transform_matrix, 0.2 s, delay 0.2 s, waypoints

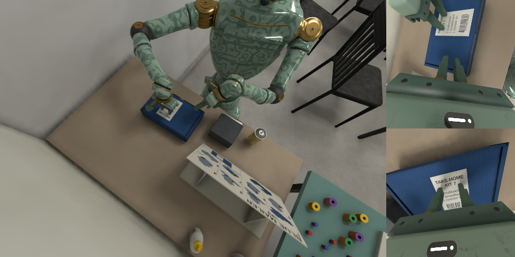R 499 -344 103, 1 0 -100, -37 -93 0, 36. L 473 -192 145, 23 -63 -74, -79 32 -52, 14. Base. Camera 874 -194 897, -36 0 -93, -17 98 7
right matrix: 0.928 -0.373 0.006 0.499 -0.373 -0.928 -0.002 -0.344 0.006 -0.001 -1.000 0.103; gripper: 0.036
left matrix: -0.561 -0.795 0.232 0.473 -0.710 0.317 -0.629 -0.192 0.427 -0.517 -0.742 0.145; gripper: 0.014
base: 0.000 0.000 0.000

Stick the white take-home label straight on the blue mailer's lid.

right matrix: 0.930 -0.369 0.001 0.474 -0.369 -0.930 0.002 -0.334 0.000 -0.002 -1.000 0.093
left matrix: -0.521 -0.838 0.162 0.516 -0.728 0.337 -0.596 -0.135 0.445 -0.429 -0.786 0.149
